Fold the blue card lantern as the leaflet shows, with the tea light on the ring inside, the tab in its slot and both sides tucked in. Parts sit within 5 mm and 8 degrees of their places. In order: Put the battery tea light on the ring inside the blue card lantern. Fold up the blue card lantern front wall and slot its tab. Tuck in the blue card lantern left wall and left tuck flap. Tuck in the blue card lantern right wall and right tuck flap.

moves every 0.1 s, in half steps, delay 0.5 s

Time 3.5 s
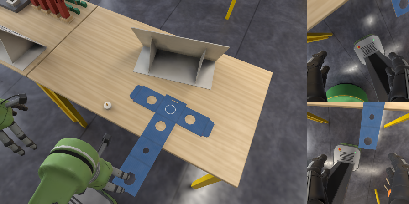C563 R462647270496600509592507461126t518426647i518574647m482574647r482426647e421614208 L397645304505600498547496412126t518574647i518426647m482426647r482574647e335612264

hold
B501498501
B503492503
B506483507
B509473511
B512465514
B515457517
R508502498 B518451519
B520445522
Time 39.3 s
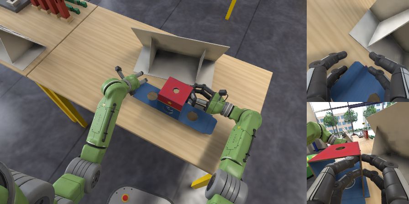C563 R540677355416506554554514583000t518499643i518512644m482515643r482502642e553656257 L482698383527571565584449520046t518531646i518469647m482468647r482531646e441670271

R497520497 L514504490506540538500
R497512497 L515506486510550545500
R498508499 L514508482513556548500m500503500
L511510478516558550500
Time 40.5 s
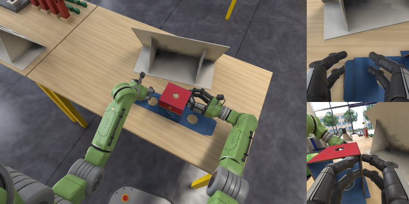C563 R540686355416506554554513583000t519499643i518512644m482516643r482502642e554657260 L490703376525576559585512449046t518531646i518469647m482468647r482530646e443671270

Ri500475486r500520486 L504500499499496496500m500508499
L485496506501502502500m500509499
L469492515503506503500m500509498
L455484525501502502500
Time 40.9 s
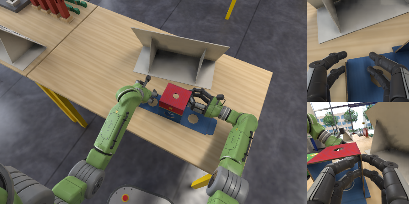C563 R540686355416506554554513583000t519499643i518512644m482516643r482502642e554657260 L494703373525577559582515445046t518531646i518469647m482466647r482530647e444671268

L452478528499498498500
L466482520m500499500
L486492508499498498500m500495501
hold
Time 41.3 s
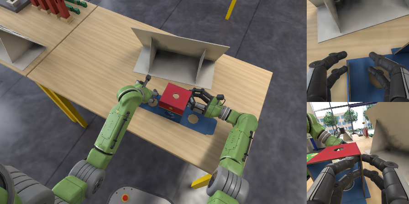C563 R540686355416506554554513583000t519500643i518512644m482516643r482503642e554657260 L493702373525577559583515446046t518531646i518469647m482470647r482531647e444671268

Lm500496501
Rt500513492i500480490m500486494r500515490 L499496498500498500500t500503501i500497500m500495501r500503500
Rt500504497i500493497m500495498r500506497 L504476491499490498500t500509501i500492500m500491501r500508500
Rt500499500i500501500m500501500r500499500 L508452483498484494500t500513500i500487500m500486500r500513500
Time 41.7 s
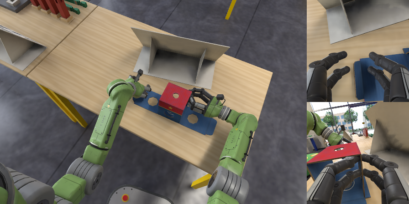C563 R540686355416506554554513583000t519500643i518512644m482516643r482503642e554657260 L486700378526576559583514446046t518531646i518469647m482474645r482531647e443670271

R497504497t500499500i500501500r500499500 L509436479497478490500t500516500i500483500m500483500r500517500
R497504497t500499500i500501500m500501500r500499500 L509436479495480491500t500517500i500482500m500482500r500518500e509490504
Rt500498500i500502500m500502500r500498500 L512446484496496495500t500517500i500482500m500482500r500518500e509492510
R498502499t500492501i500506501m500506501r500492501 L515460487497516497500t500516499i500482499m500482499r500518499e504490513
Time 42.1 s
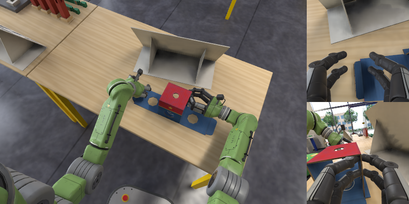C563 R540686355416506554554513583000t519499643i518513644m482516643r482502642e554657260 L486699378525577559584514447049t518532647i518468647m482468647r482532647e443670271

R498500499t500481502i500514502m500515502r500479503 L516466489496528499500t500518499i500482499m500482499r500518499e500488516
Rt500482502m500513502r500479503 L516470489496532499500t500512500i500487499m500487499r500513499e501488518
Ri500508501r500484502 L516470489498534499500i500493500e501488525
Rt500495501i500501501m500501501r500492501 L516470491498534499500t500502500m500498500
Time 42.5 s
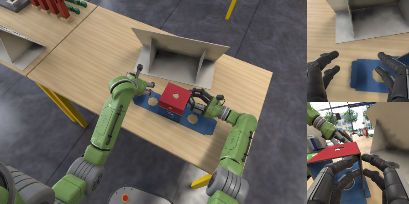C563 R540687355416506554554514583002t519497644i518515644m482518644r482500643e554657260 L488687374521576561591508458089t518553647i518448647m482448647r482552647e444668270

Ri500498501m500498501r500496501 L516470491496534499500
R503498497m500497501 L518470491496534499500
R521498492i500498500m500496500 L516470491496534499500
R542500486m500496500 L518470491495534497500
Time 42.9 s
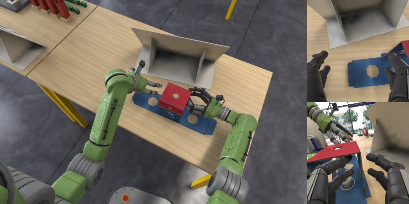C563 R539687355416506554554514583033t519478646i518527646m482531646r482481646e554657260 L492680371533577554581506442126t518573647i518427646m482427646r482573646e445666273

R558500484m500496500 L518472491495534497500
R568500483 L518472491498534499500
R585496485 L516472491498532499500
R598496487 L514472492498532499500
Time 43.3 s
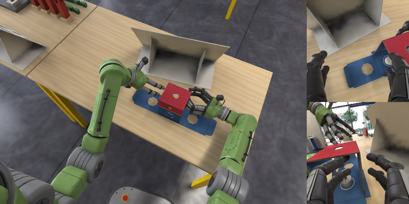C563 R540687355416506554554514583035t519475647i518526647m482530647r482476647e554657260 L496674370545578543564504424126t518574646i518426647m482426646r482574646e445663278

R575496492 L510480493498522499500
R532496495 L505490496498510501500
hold
R495496497
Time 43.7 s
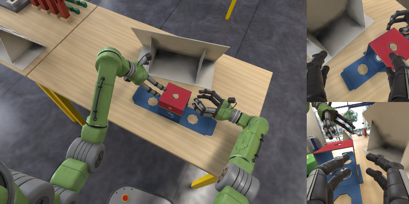C563 R553688352416506554554514583034t519475647i518525647m482526647r482476647e561654261 L500669367555579529544502410126t518574647i518426647m482426646r482574646e446658285

hold
L498500499
B496504495
B487514484
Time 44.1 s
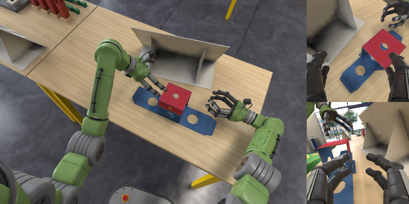C563 R566687351416505554554514583034t519475647i518525647m482525647r482476647e573646267 L502665367558579520532501405126t518574647i518426647m482426646r482574646e446654289

B476527471
B468537462
B465540459
B468538461
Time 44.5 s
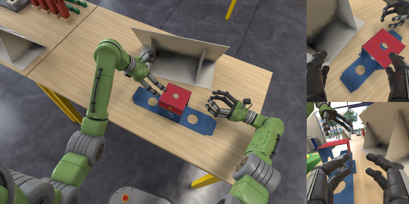C563 R565687351416506554554514583034t519475647i518525647m482525647r482476647e573646267 L502665366558579520532500405126t518574647i518426647m482426646r482574646e446654289

B475529469
B486516482
hold
hold
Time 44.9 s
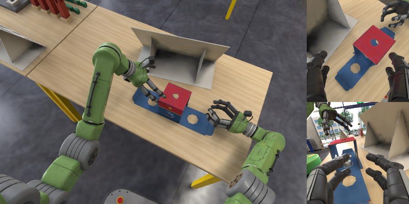C563 R563687337421506560561514578034t519475647i518525647m482525647r482476647e564647254 L501665358559579515524501403126t518574647i518426647m482426646r482574646e440654286

hold
hold
hold
hold
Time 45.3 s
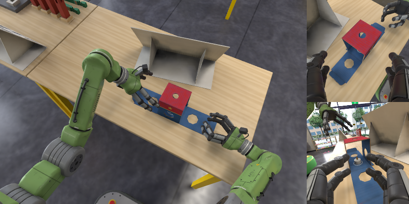C563 R557686324426506566567513573034t519475647i518525647m482525647r482476647e553646241 L497665350561579511517500401126t518574647i518426647m482426646r482574646e432654283

hold
hold
hold
hold
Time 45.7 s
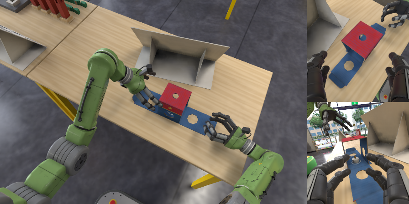C563 R560688325425506566566514574034t519475647i518525647m482525647r482476647e553646241 L500666351560579511517500401126t518574647i518426647m482426646r482574646e432654283

R505498495506506476500 L502498501500510500500
R514498490509512452500 L508500506500522500500
R519498484511516437500 L511500511500528500500
R521498486514518432500 L514502513500530500500
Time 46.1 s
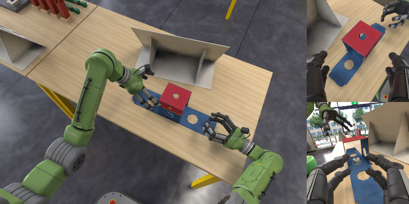C563 R559687325425506566566514574034t519475647i518525647m482525647r482476647e553646241 L499665351560579511517500401126t518574647i518426647m482426646r482574646e432654283

R523500487515518425500 L517502516500532500500
R523502487514518423500 L517502516500534500500
R524506489510516423500 L519502516500534500500
R523518492503510420500 L516502514500534500500
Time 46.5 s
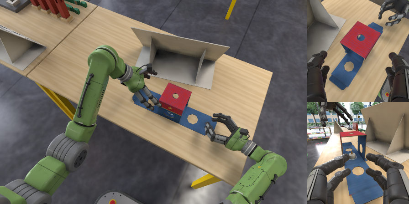C563 R562688324432519571571496570034t519475647i518525647m482525647r482476647e548650236 L501666351561579505507500400126t518574647i518426647m482426646r482574646e433652286

R524524496494506419500 L518500514502534499500
R522528498490506420500 L518500514502534501500
R522530498490506420500 L517510510501528502500
R522532496490506418500 L515526502500518500500
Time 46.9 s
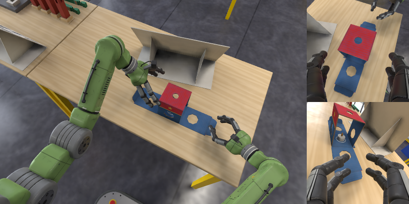C563 R568689322458542581565452559034t519475647i518525647m482525647r482476647e535659225 L504666354560579490483500401126t518574647i518426647m482426646r482574646e436646294

R517526495491504432500 L513534496502508499500
R508512498496502464500 L505520496502504499500
hold
L498498499
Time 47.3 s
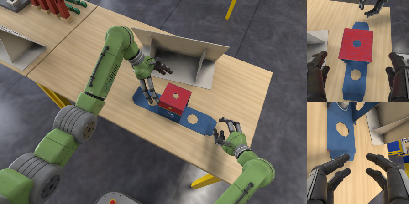C563 R574695321492560580532426559034t519475647i518525647m482525647r482475647e524664219 L509667357555580476460500409126t518574647i518426647m482426646r482574646e441638304

R498502499500500500500
hold
hold
hold
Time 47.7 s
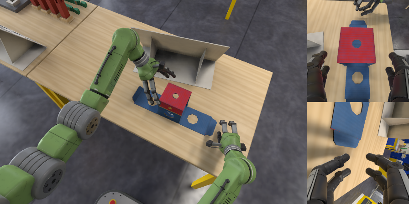C563 R578699321517562577503422562034t519475647i518525647m482525647r482476647e516669215 L511672357553580472453500412126t518574647i518426647m482426646r482574646e444636306

hold
L499498496
hold
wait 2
L518528489500498500500t500494500i500505500m500506500r500494500
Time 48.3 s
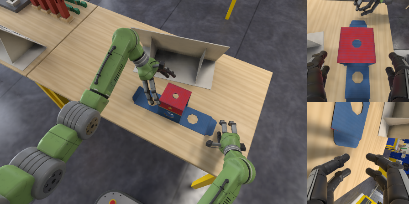C563 R578699321517562577503422562034t519475647i518525647m482525647r482476647e516669215 L511672357553580472454500411126t518574647i518426647m482426646r482574646e444636306

L536558482t500489500i500510500m500511500r500489500
L544566478t500488500i500511500m500512500r500488500
L534548482t500491500i500511500m500511500r500489500
L519528486t500494500i500511500m500512500r500488500
Lt500495500i500510500m500505500r500495500
Lt500495500i500498500m500499500r500501500
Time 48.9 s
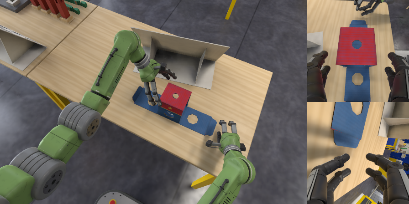C563 R578699321517562577503422562034t519475647i518525647m482525647r482476647e516669215 L513676356553580472454500411125t518570647i518430647m482430647r482570647e444637306

Lt500501501i500506501m500508501r500491501
Lt500496502i500517501m500518501r500481501
Lt500490502i500526501m500526501r500475501
Li500522500m500523500
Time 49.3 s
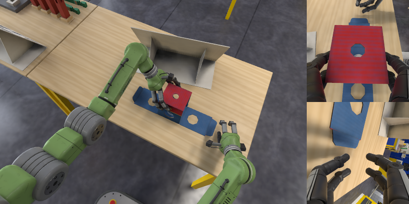C563 R578699321517562577503422562034t519475647i518525647m482525647r482476647e516669215 L519685353553580472454500411101t518558647i518442647m482443646r482558646e447641303

Lr500474500
R499498498
Lr500475501
L499488498
L499474498
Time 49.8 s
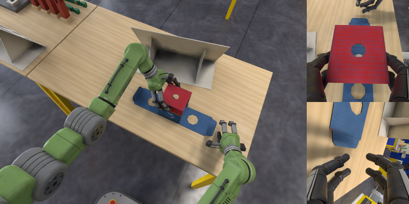C563 R578699321517562577503422562034t519475647i518525647m482525647r482476647e516669215 L519685353554580473455500411098t518558648i518444647m482445647r482558646e447641303

L499458498
L498454499
L498458499
L498468499
L498482499
hold
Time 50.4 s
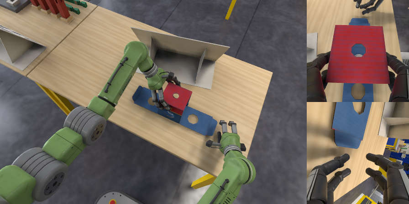C563 R578699321517562577503422562034t519475647i518525647m482525647r482476647e516669215 L519682353554580473455500411098t518558648i518444647m482445647r482558646e447641303

hold
hold
R475500515500502500500
R453502534
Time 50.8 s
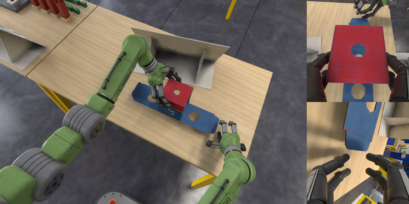C563 R578699320517562577503422562034t519475647i518525647m482525647r482476647e516669215 L519675353554580473455500411098t518558648i518444647m482445647r482558646e447638304

R443502543499500498500
R447498540500496494500 L498500499
R462492527496482476500 L499510498
R477486515492464457500e500498506 L499520498e501514502
R487488504494450441500 L499526496
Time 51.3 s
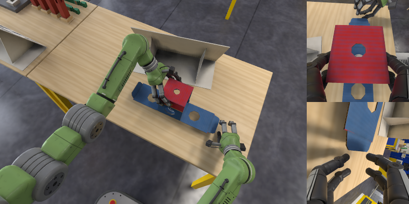C563 R576699322517562577504422562034t519475647i518525647m482525647r482476647e515669215 L519674353554580473454500411098t518558648i518444647m482445647r482558646e447637304

R486496495501444435500 L497528497
R488498493506440430500 L497530497
R488498495508438425500 L498528499
R489490499512440422500 L499522498
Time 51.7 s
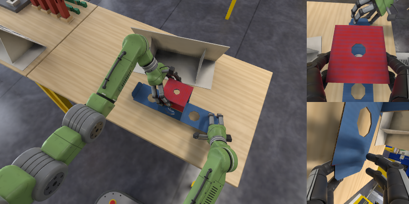C563 R566699330518562577495423563034t519475647i518525647m482525647r482476647e513669217 L519675353554580473454500411098t518558648i518444647m482445647r482558646e447637304

R488486501514444423500 L499516498
R485482504512454432500 L499510496
R479484506509466443500 L497504497
R473494507502476456500i500496499
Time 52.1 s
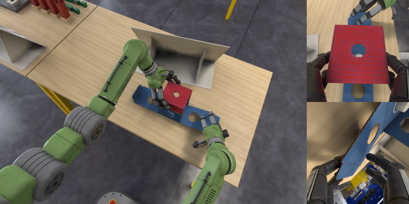C563 R564698330514555582440438551034t519475647i518525647m482525647r482475647e512671215 L519681353554580473455500411098t518558648i518444647m482445647r482558646e447641303

R470504510499482467500r500504499 L498504499
R470514512499488480500i500497499 L498504499
R472518512499494490500r500507499
R479514508r500508498
